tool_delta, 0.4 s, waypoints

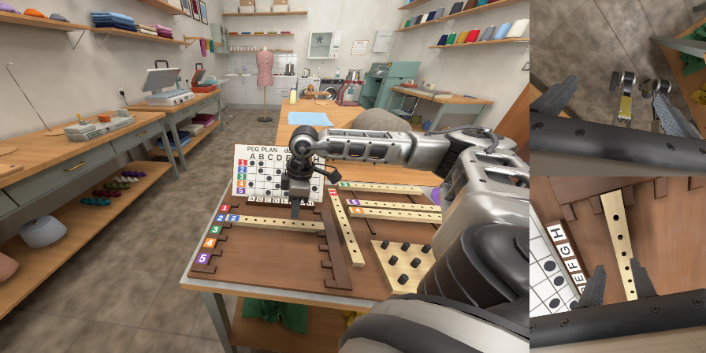R 87 360 381, -1 100 2, -12 2 -99, 36. L -357 256 14, 0 100 0, 81 0 59, 110. Base. Head -36 33. Camera 439, 0 55 84, 100 0 0

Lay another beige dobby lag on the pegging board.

R643476499517500500500 L500500500 B500500500
